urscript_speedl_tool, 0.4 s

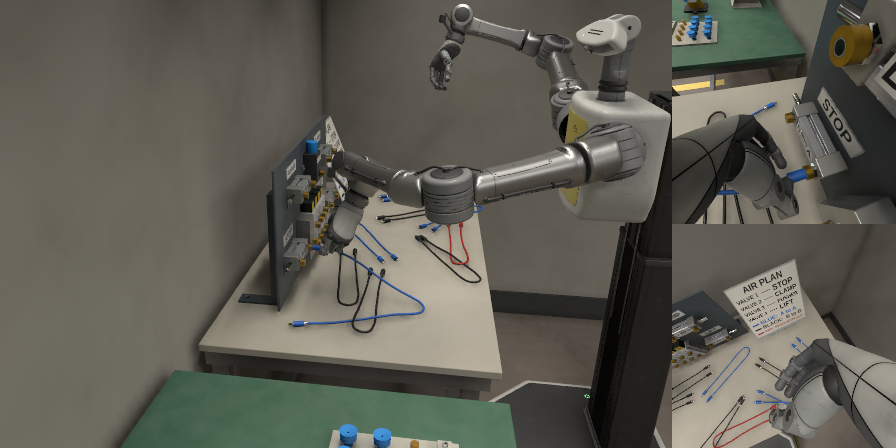R 357 294 2022, 0 66 -75, -51 64 57, 24, tips 15 30 134, 25 71 135, 6 70 135, -11 71 131. L -37 638 1431, -44 79 44, 15 -42 90, 6, tips 17 -35 121, 19 -66 123, 7 -48 68, -11 -46 61. Base. Camera 759, 0 37 93, 100 0 0

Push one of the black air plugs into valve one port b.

speedl(in_tool([-0.001, -0.001, 0.000, 0.00, 0.00, 0.00]), a=5) # right
rq_move(196) # right
set_thumb([0.000, 0.000, 0.000]) # right
set_index([0.000, 0.000, 0.000]) # right
set_middle([0.000, 0.000, 0.000]) # right
set_ring([0.000, 0.000, 0.000]) # right
speedl(in_tool([-0.058, -0.081, -0.155, 0.16, 0.03, 0.10]), a=5) # left
rq_move(225) # left
set_thumb([0.000, 0.000, 0.000]) # left
set_index([0.000, 0.000, 0.000]) # left
set_middle([0.000, 0.003, 0.019]) # left
set_ring([0.000, 0.002, 0.016]) # left
set_base([0.000, 0.000, 0.000])
